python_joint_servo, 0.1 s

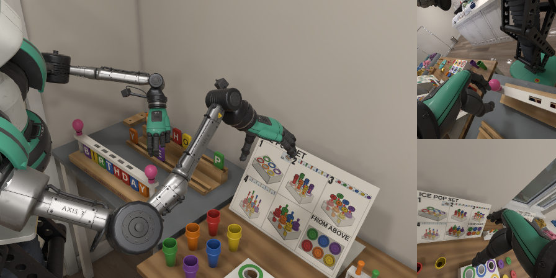R joints 60 15 -43 84 24 -83 45, 622 -51 403, 13 11 -99, 99 -4 12, 96, tips 15 -12 123, 21 106 124, 4 106 125, -13 107 122, -28 104 102. L joints 28 65 -38 94 105 -80 -86, 380 300 213, -1 0 -100, 16 99 0, 27, tips 15 -26 125, 24 -67 125, 6 -67 126, -10 -40 66, -22 -39 60. Torso joints 439. Base. Camera 253 -845 993, 22 81 -54, 97 -25 2
right.servo_j([1.044, 0.266, -0.754, 1.459, 0.425, -1.448, 0.777])
right.gripper.move(0.096)
right.move_thumb(0.015, -0.012, 0.123)
right.move_index(0.021, 0.106, 0.124)
right.move_middle(0.004, 0.106, 0.125)
right.move_ring(-0.013, 0.107, 0.122)
right.move_little(-0.028, 0.104, 0.102)
left.servo_j([0.489, 1.139, -0.666, 1.636, 1.832, -1.395, -1.502])
left.gripper.move(0.027)
left.move_thumb(0.015, -0.026, 0.125)
left.move_index(0.024, -0.067, 0.125)
left.move_middle(0.006, -0.067, 0.126)
left.move_ring(-0.010, -0.040, 0.066)
left.move_little(-0.022, -0.039, 0.060)
torso.move(0.439)
base.move(0.000, 0.000, 0.000)

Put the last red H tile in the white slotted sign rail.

left.servo_j([0.390, 1.243, -0.593, 1.590, 1.896, -1.182, -1.330])
left.gripper.move(0.024)
left.move_thumb(0.015, -0.027, 0.125)
left.move_middle(0.006, -0.066, 0.126)
left.move_ring(-0.010, -0.041, 0.066)
left.move_little(-0.021, -0.039, 0.059)
